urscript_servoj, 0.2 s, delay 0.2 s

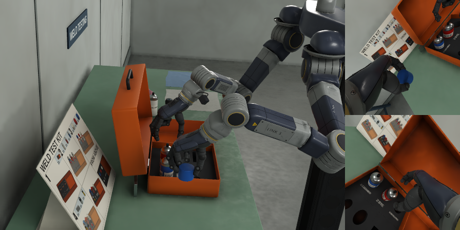R joints -24 44 -26 74 -2 -82 34, 533 121 154, 1 0 -100, 97 25 1, 66, tips 15 6 125, 23 87 125, 6 87 125, -10 40 66, -22 39 59. L joints 82 63 -67 86 76 -75 -26, 483 438 212, 0 0 -100, -94 35 0, 37, tips 14 -20 124, 23 -72 125, 6 -72 125, -10 -43 56, -22 -42 51. Torso joints 637. Base. Camera 569 1501 837, -3 -92 -40, -100 0 7
servoj([-0.4192, 0.7598, -0.4565, 1.2869, -0.0394, -1.4311, 0.5907]) # right
rq_move(81) # right
set_thumb([0.015, 0.006, 0.125]) # right
set_index([0.023, 0.087, 0.125]) # right
set_middle([0.006, 0.087, 0.125]) # right
set_ring([-0.010, 0.040, 0.066]) # right
set_little([-0.022, 0.039, 0.059]) # right
servoj([1.4348, 1.1048, -1.1682, 1.5071, 1.3314, -1.3111, -0.4564]) # left
rq_move(157) # left
set_thumb([0.014, -0.020, 0.124]) # left
set_index([0.023, -0.072, 0.125]) # left
set_middle([0.006, -0.072, 0.125]) # left
set_ring([-0.010, -0.043, 0.056]) # left
set_little([-0.022, -0.042, 0.051]) # left
set_torso([0.637])
set_base([0.000, 0.000, 0.0000])

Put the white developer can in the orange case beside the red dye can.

servoj([-0.2726, 0.6691, -0.4197, 1.5361, -0.0350, -1.5759, 0.4773]) # right
rq_move(80) # right
set_little([-0.021, 0.039, 0.059]) # right
rq_move(197) # left
set_thumb([0.015, -0.034, 0.122]) # left
set_index([0.023, -0.065, 0.124]) # left
set_middle([0.006, -0.065, 0.124]) # left
set_ring([-0.011, -0.042, 0.056]) # left
set_base([0.000, 0.000, -0.0002])
